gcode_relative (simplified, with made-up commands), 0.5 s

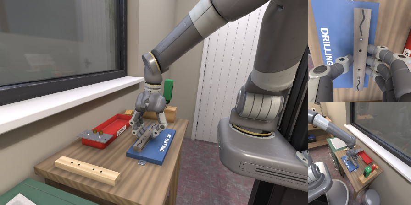R 435 72 894, 6 0 -100, 100 0 6, 26, tips 0 -25 175, 30 24 178, 0 24 177, -30 24 177. Camera 242 616 1200, 29 -91 -29, -95 -32 5

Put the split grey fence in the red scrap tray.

G91 G1 X-0.3 Y0.3 Z17.1 A0.0 B0.0 C0.0 S9.3
M100 (thumb) 0.0 4.9 -2.6
M100 (index) 0.0 -3.4 -1.3
M100 (middle) 0.0 -3.1 -0.6
M100 (ring) 0.0 -3.1 -0.6
